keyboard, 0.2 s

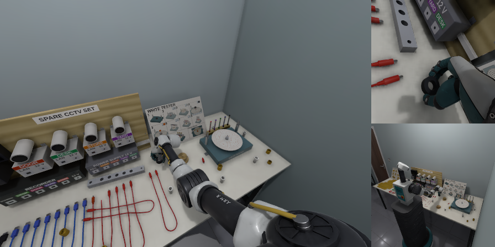R -169 723 535, 1 100 -1, -92 1 39, 42, tips 15 18 124, 24 76 125, 6 75 125, -10 40 66, -21 39 60. Base. Camera 738, 0 62 78, 100 0 0

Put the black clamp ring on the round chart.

> x18 thumb 0 1 0 index 0 -1 0 middle 0 -1 0
